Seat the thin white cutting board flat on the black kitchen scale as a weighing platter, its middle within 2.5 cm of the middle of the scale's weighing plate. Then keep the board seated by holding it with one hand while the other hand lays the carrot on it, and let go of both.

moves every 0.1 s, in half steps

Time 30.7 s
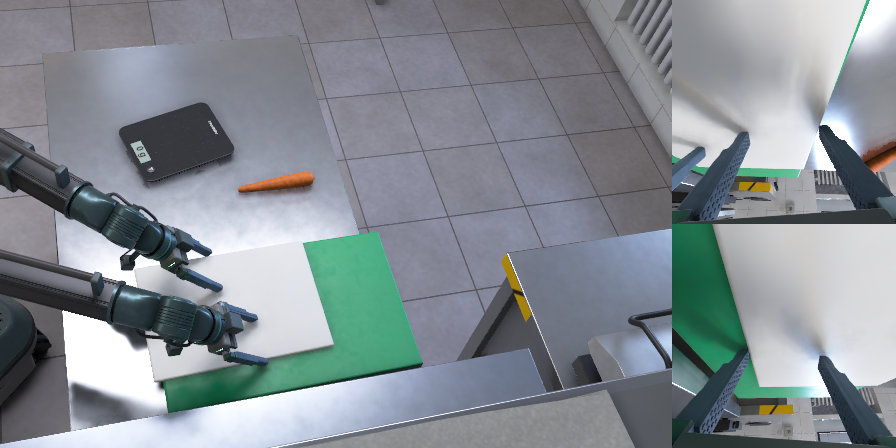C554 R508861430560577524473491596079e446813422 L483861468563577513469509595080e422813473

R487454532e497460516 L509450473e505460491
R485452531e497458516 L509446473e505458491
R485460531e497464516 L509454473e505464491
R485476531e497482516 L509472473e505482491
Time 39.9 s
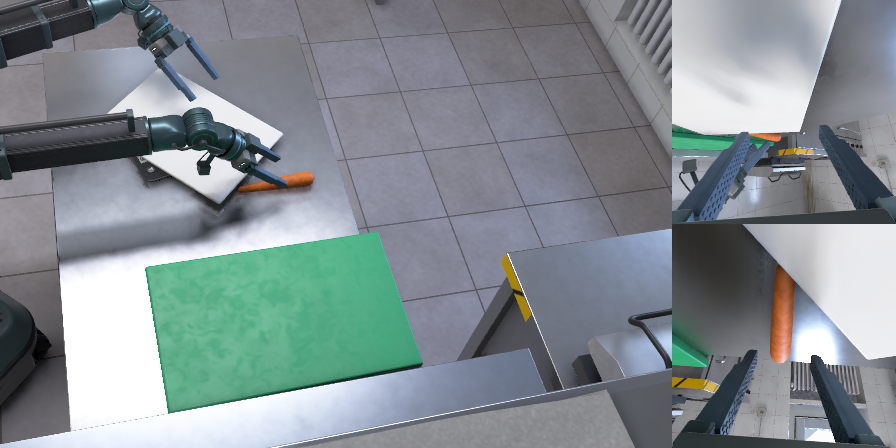C554 R516858531569570517476500597060e449814514 L470852582567560456552505585080e406814597

hold
R496496499
hold
hold
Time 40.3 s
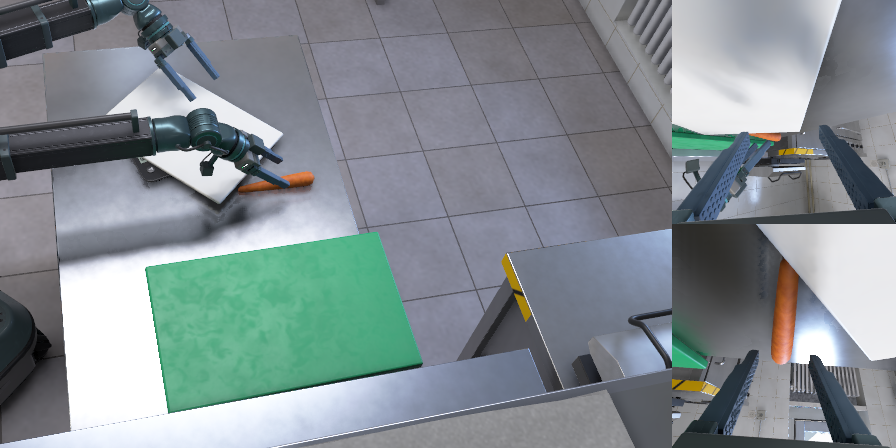C554 R517859531568571517476500597057e450814514 L470852582567560456552505585080e406814597

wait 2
R498496499
R498504499e501508503 L498504499e500508500
R498520499e501524503 L498518499e500524500
R498534499e501538503 L498532499e500538500
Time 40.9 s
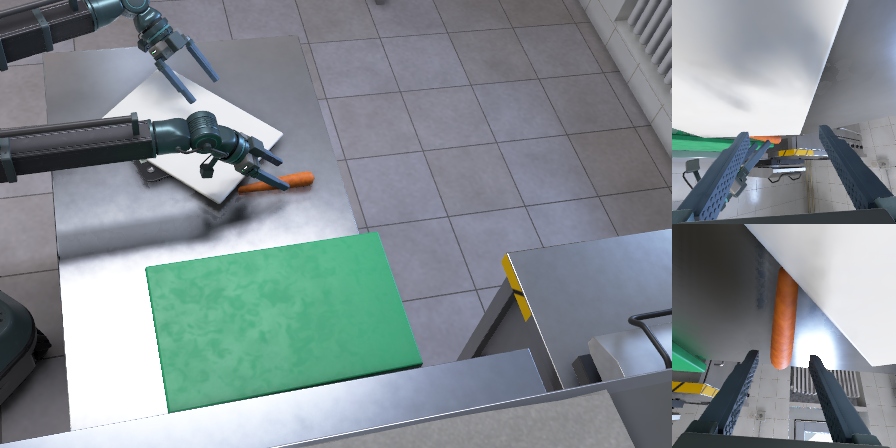C554 R517862531568571517476500597057e450816514 L470855582567559456552505585080e406816597

R498536499e501540503 L498536499e500540500
R498528499e501532503 L498528499e500532500
L496512499
hold
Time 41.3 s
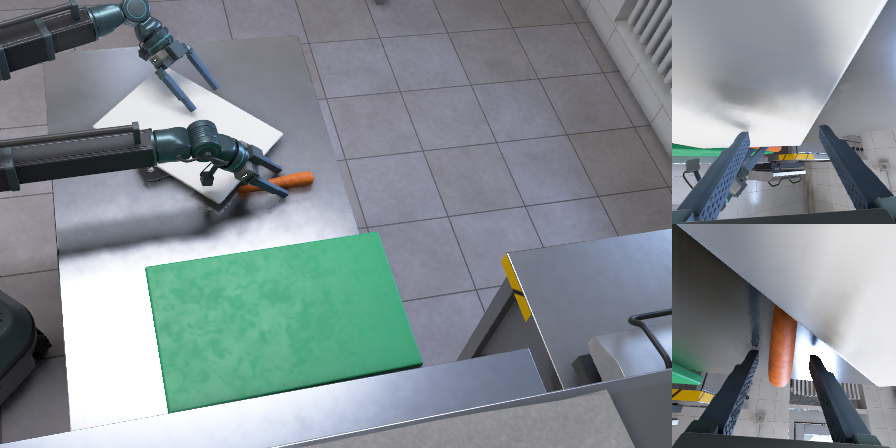C554 R517867531568571517476500597057e450823514 L470860582567559456552505585080e406823597

hold
hold
hold
R498496495500500500488
R499496491500500500460
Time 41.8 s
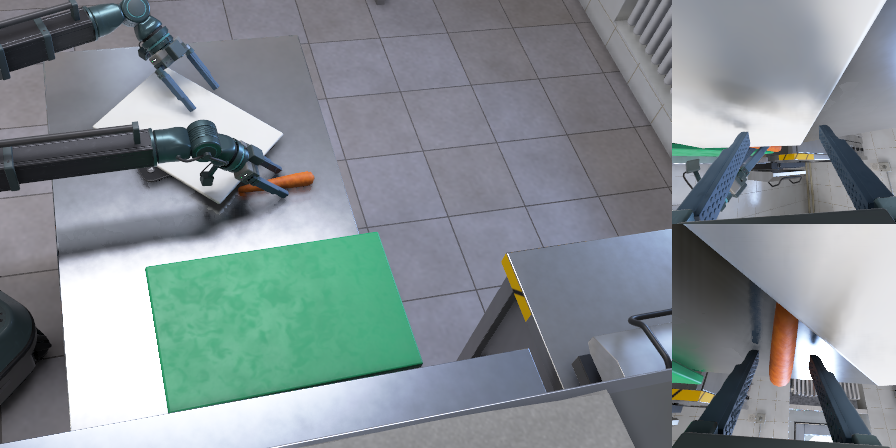C554 R517867531568571517476500597057e450822514 L470860582567560456552505585080e406822597

R500496494500500500460
R499496497500500500460
R498496499500500500460
R498496499500500500469
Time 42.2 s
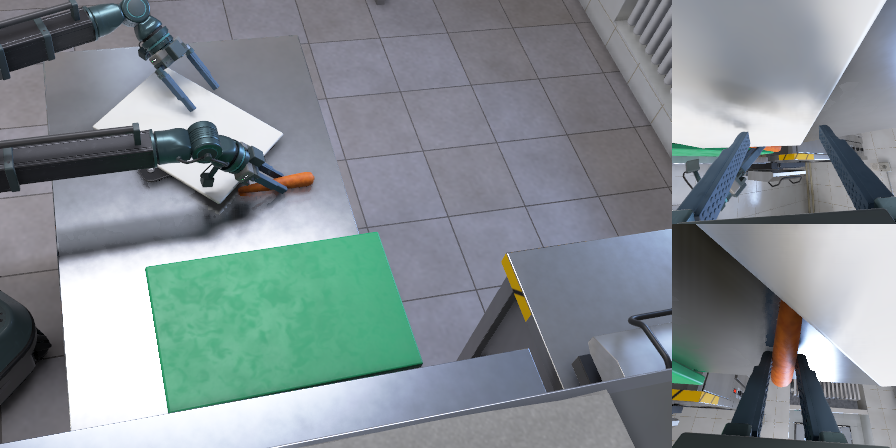C554 R517867530568571517476500597025e450822513 L470860582567560456552505585080e406822597

hold
hold
R503490499501500496500
R508484496501500492500
R506486496
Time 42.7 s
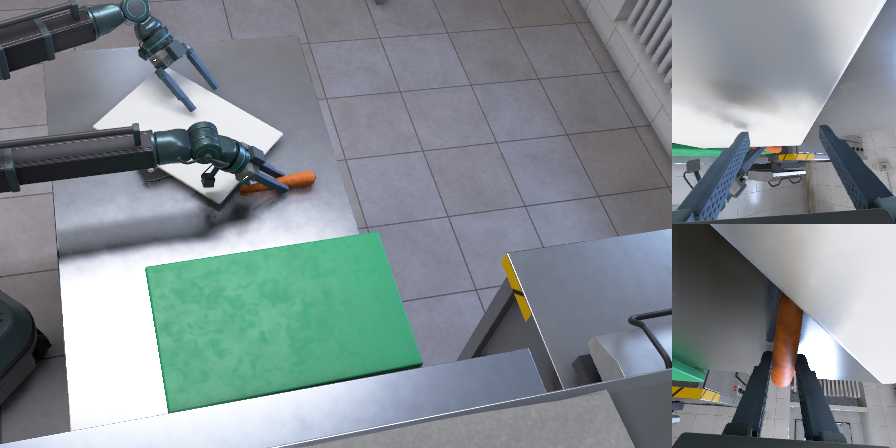C554 R518866530570570517476500597025e450822513 L470860582567560456552505585080e406822597

hold
hold
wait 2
R498490499 L498490499
R498476499e499482502 L498478499e502482501
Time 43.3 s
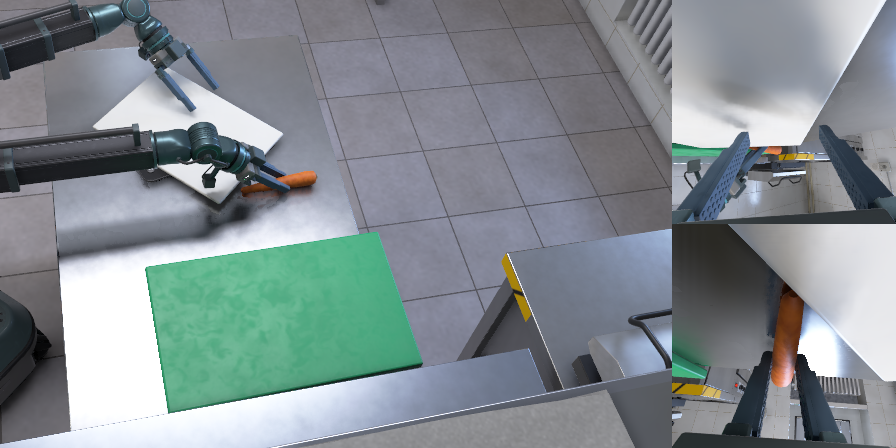C554 R519866529570569517476500597025e450822513 L470860582567560456552505585080e406822597

R498460499e499466502 L498462499e502466501
R496452499e499458502 L498454499e502458501
R496458501e499464502 L498458499e502464501
R498474499e501478503 L498474499e499478502
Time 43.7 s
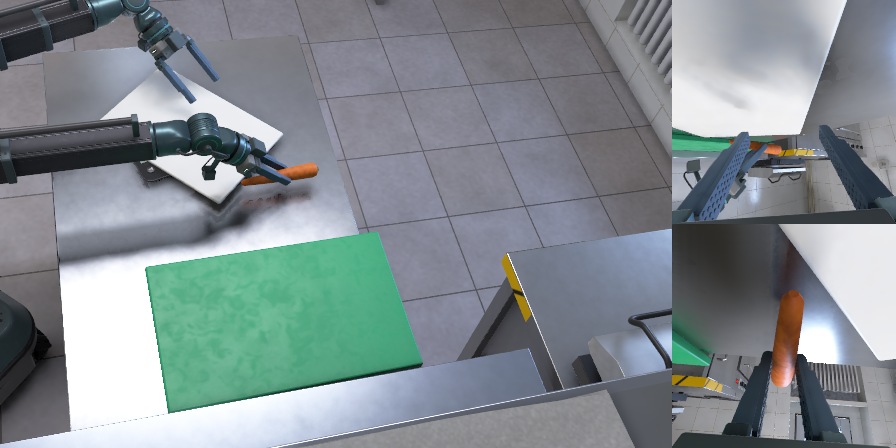C554 R519858529570569517476500597025e450815513 L470852582567560456552505585080e407815597

hold
R498496499
hold
hold
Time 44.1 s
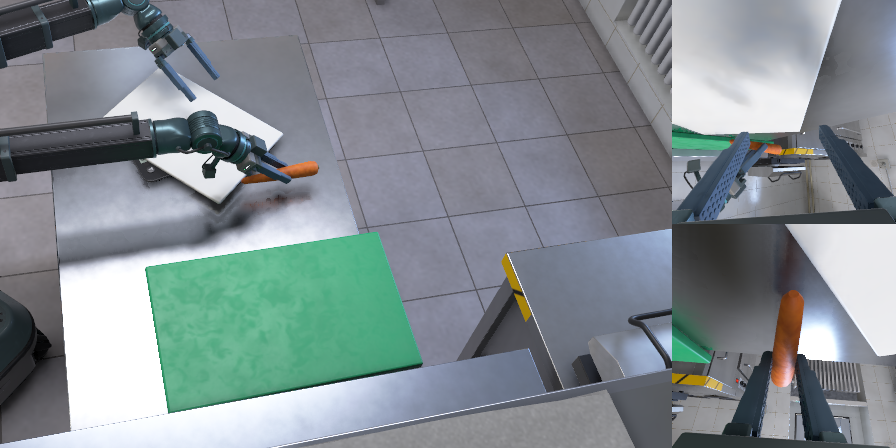C554 R519857529570569517476500597025e450814513 L470852582567560456552505585080e407814597

R490490503501500496500 L496504499502500505500
R483486507502500494500 L498516499505500510500
R463482515503496492500 L498526499509500516500
R445480526503492491500 L498532499511500518500
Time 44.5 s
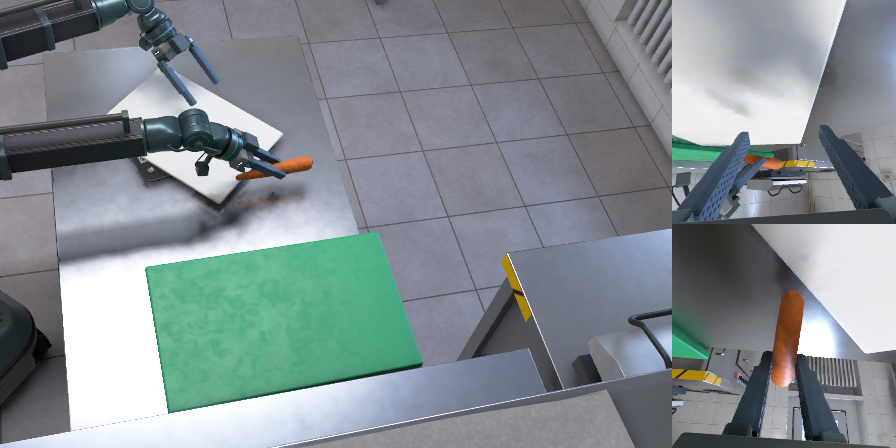C554 R514856532573566519474500597025e445814513 L470856582562567459551506586080e409814596

R427480534503488491500 L497530497511502518500
R419484538503484492500 L497524497511502517500
R416490541501480496500 L496518494509500511500
R414492542501480498500 L496512494506500508497
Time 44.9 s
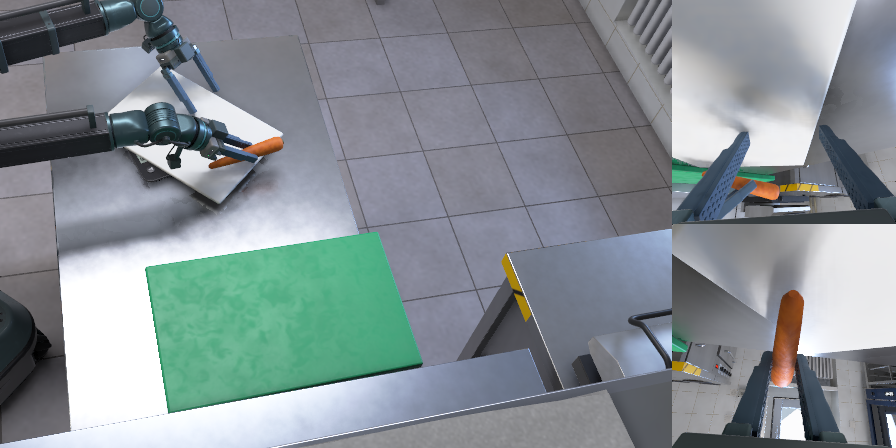C554 R497854540572563529463500593025e429814515 L470862581554576463551505586080e414814593

R414494542501480498500 L495504496502500505500
R414496542500480500500
R416500543500480500500 L498500499
R413500544499482502500 L497500501
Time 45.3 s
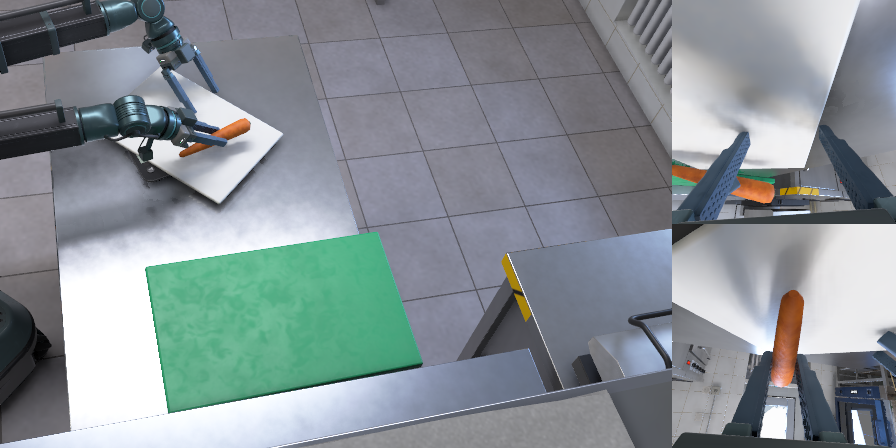C554 R479853550567563539450500587025e415814517 L470862581553576463551506586079e415814593

R416504543499484504500
R421508541496484505500
R437518531492488510500
R455524521491492514500 L498500499
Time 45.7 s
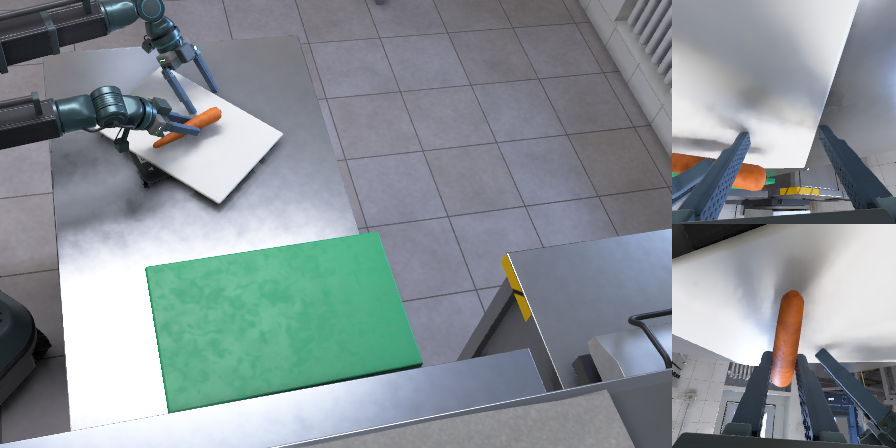C554 R465856557560568543442500581025e404814521 L470862581553576463551506586079e415814593

R474524514491496514500
R487518506492498512500
R496512501
R498506499496500505500
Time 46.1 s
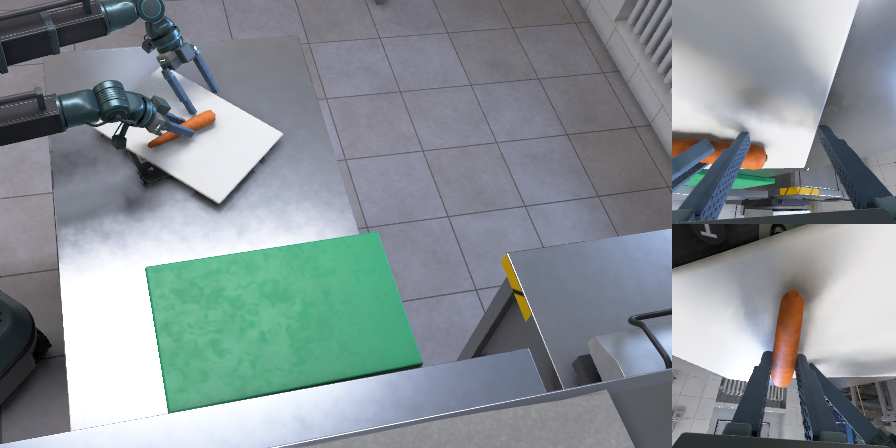C554 R462860559554574540441500580025e405814524 L470862581553576463551506586079e415814593

hold
hold
R498498499
hold
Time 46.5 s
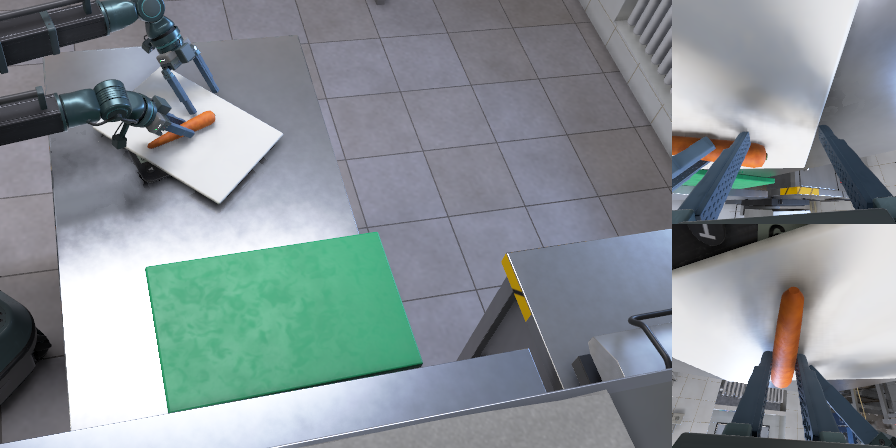C554 R462861559554574539441500581025e405814524 L470862581553576463551506586079e415814593

hold
hold
hold
hold
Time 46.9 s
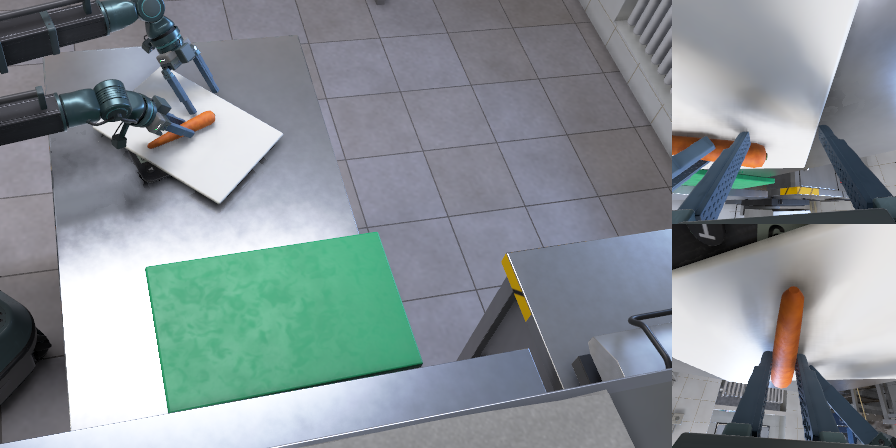C554 R462861559554575539441500581025e405814524 L470862581553576463551506586079e415814593

hold
R498498499500500500529
hold
hold
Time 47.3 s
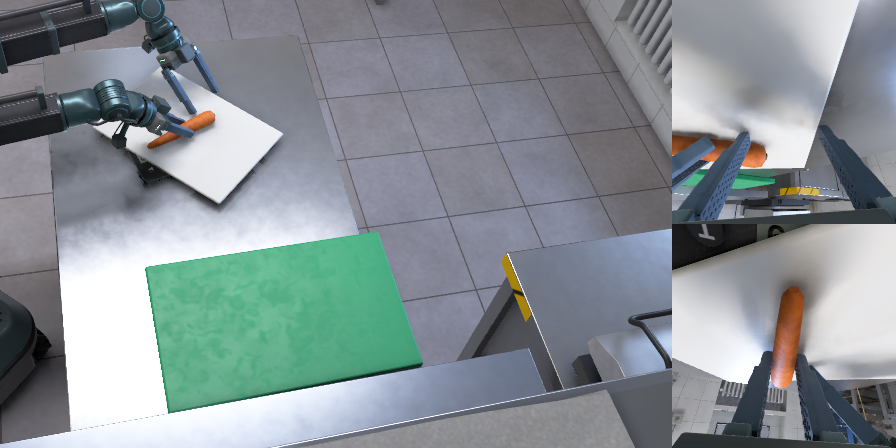C554 R462861559554575539441500581025e405814524 L470862581553576463551506586079e415814593

hold
hold
hold
hold
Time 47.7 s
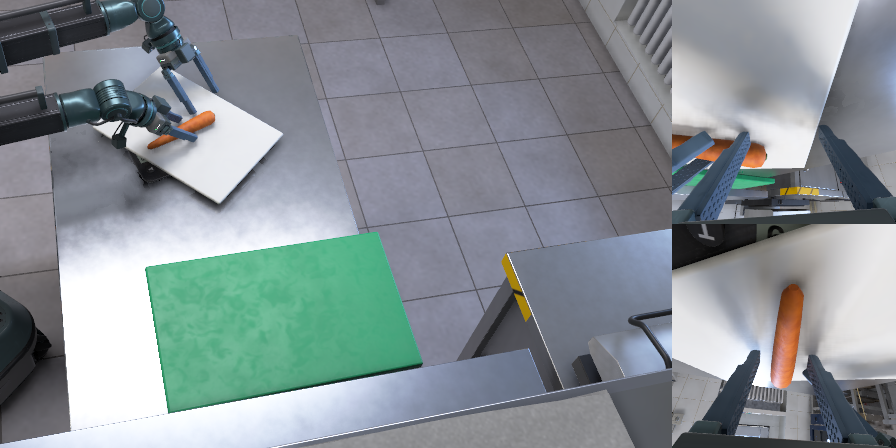C554 R462861559554575539441500581054e405814525 L470862581553576463551506586079e415814593

hold
hold
hold
hold
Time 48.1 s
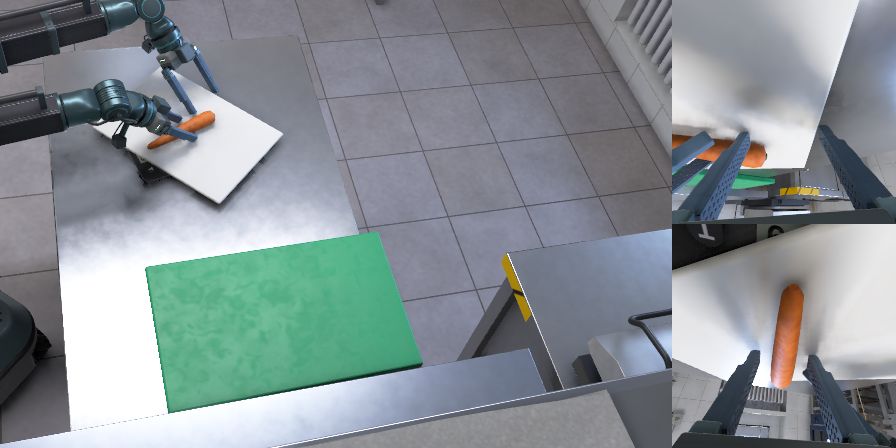C554 R462861559554575539441500581054e405814524 L470862581553576463551506586079e415814593

hold
R499496497
hold
hold
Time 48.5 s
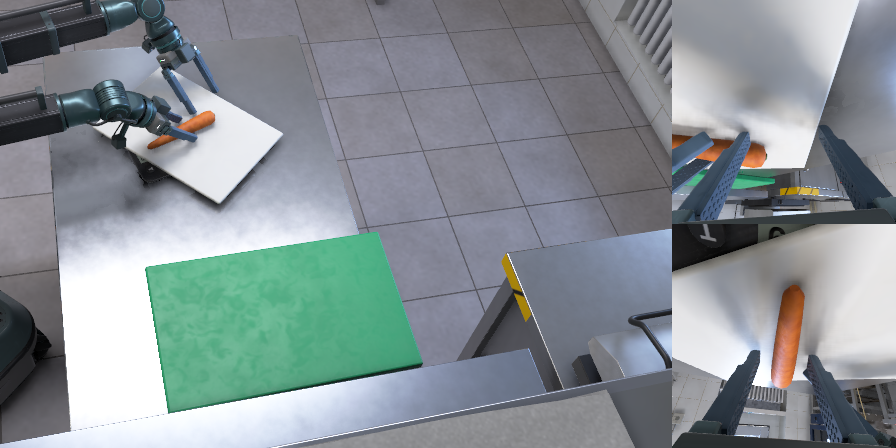C554 R462861559554574539441500581054e405814524 L470862581553576463551506586079e415814593

hold
R498494499503500499500 L498496499501502498500
R498488499504500495500 L497490501499500496500
R498484499505500491500 L499484502497500490500
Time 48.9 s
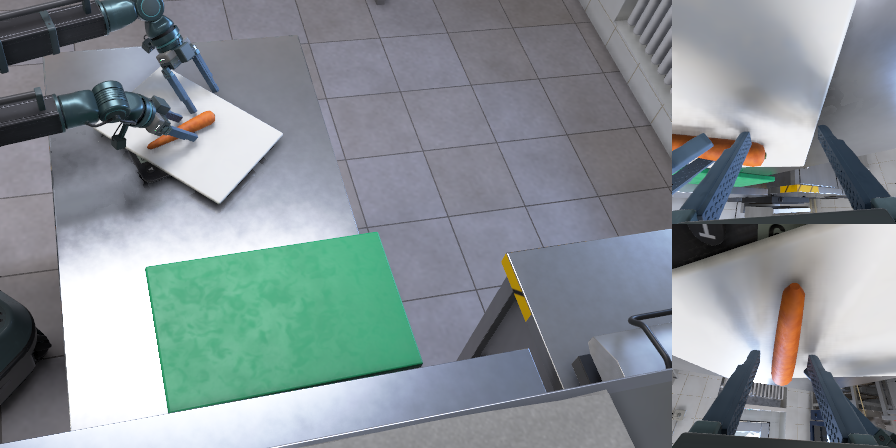C554 R462860559555573540441500581054e404814524 L470862581554576462551506586077e414814593

R496480499505500491500 L499480504495500490503
R498484499504500495500 L501486504
L499490502
hold
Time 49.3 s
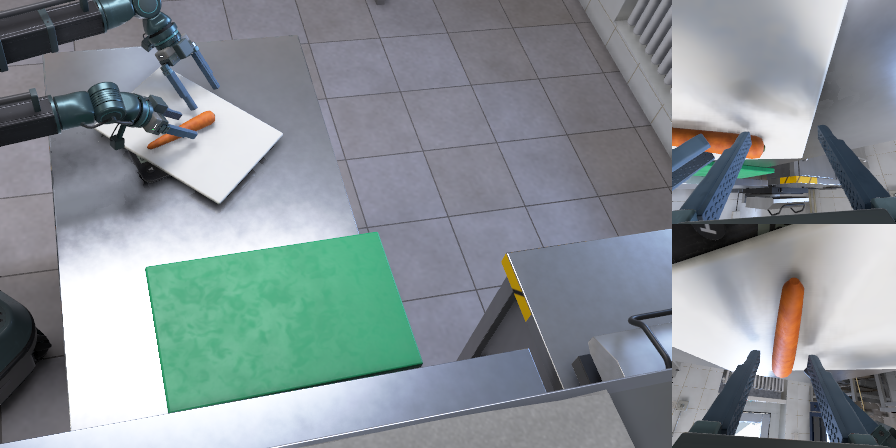C554 R462858559558570542441500581054e402814523 L470859582557572461552506585079e413814595

R499496497
L498496499
hold
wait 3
L499496497
